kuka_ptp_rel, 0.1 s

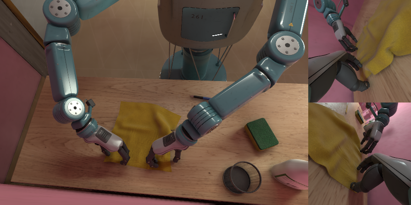R joints -67 132 62 69 145 -39 -89, 680 -299 17, 36 -2 -93, 27 96 8, 44, tips 15 19 124, 22 78 126, 4 78 125. L joints 97 -8 -89 44 83 -40 -34, 683 -132 17, 40 2 -92, -20 98 -6, 49, tips 15 -15 124, 21 -79 126, 4 -78 125. Torso joints 165. Camera 794 -104 717, -41 -11 -91, -9 99 -8

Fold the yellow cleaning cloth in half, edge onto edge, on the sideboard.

R: GRIP(54.1)
R: SET_thumb({thumb_x 0.1, thumb_y -1.0, thumb_z 0.1})
L: GRIP(55.1)
